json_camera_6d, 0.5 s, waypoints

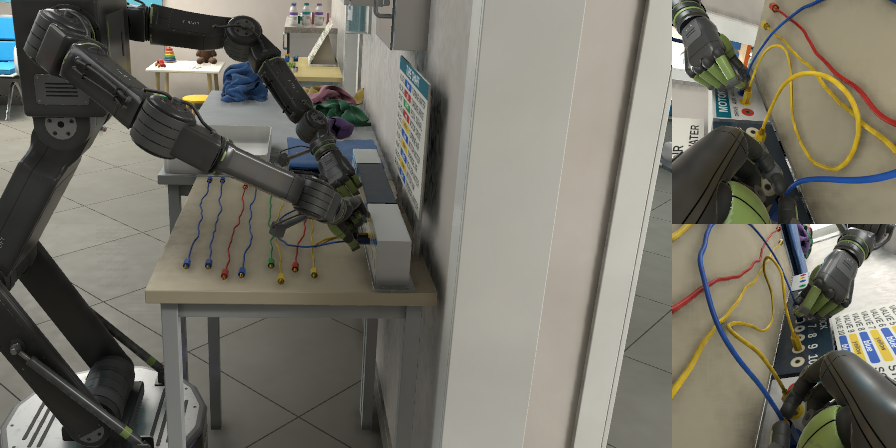R 49 39 1537, 55 69 47, -5 -53 84, 0, tips 20 36 106, 19 54 106, 7 45 63, -10 43 56, -22 42 51. L 38 -37 1746, 54 78 30, -2 -34 94, 0, tips 20 -36 106, 19 -54 107, 7 -45 63, -10 -43 56, -22 -41 51. Base. Camera 597, 3 -94 -34
{"right": {"position": [0.049, 0.039, 1.537], "rotation": [-0.832, 0.490, 0.259, -0.051, -0.533, 0.845], "gripper": 0.000, "thumb": [0.020, 0.036, 0.106], "index": [0.019, 0.054, 0.106], "middle": [0.007, 0.045, 0.063], "ring": [-0.010, 0.043, 0.056], "little": [-0.022, 0.042, 0.051]}, "left": {"position": [0.038, -0.037, 1.746], "rotation": [-0.840, 0.515, 0.169, -0.023, -0.345, 0.938], "gripper": 0.000, "thumb": [0.020, -0.036, 0.106], "index": [0.019, -0.054, 0.107], "middle": [0.007, -0.045, 0.063], "ring": [-0.010, -0.043, 0.056], "little": [-0.022, -0.041, 0.051]}, "base": [0.000, 0.000, 0.000]}

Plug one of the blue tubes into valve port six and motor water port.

{"right": {"position": [0.043, 0.041, 1.536], "rotation": [-0.828, 0.490, 0.274, -0.034, -0.531, 0.847], "gripper": 0.000, "thumb": [0.018, 0.045, 0.102], "index": [0.020, 0.046, 0.103], "middle": [0.007, 0.045, 0.063], "ring": [-0.011, 0.043, 0.057], "little": [-0.022, 0.042, 0.051]}, "left": {"position": [0.033, -0.038, 1.745], "rotation": [-0.832, 0.530, 0.164, -0.039, -0.350, 0.936], "gripper": 0.000, "thumb": [0.018, -0.045, 0.102], "index": [0.020, -0.046, 0.103], "middle": [0.007, -0.045, 0.063], "ring": [-0.011, -0.043, 0.056], "little": [-0.021, -0.042, 0.052]}, "base": [0.002, 0.000, 0.002]}
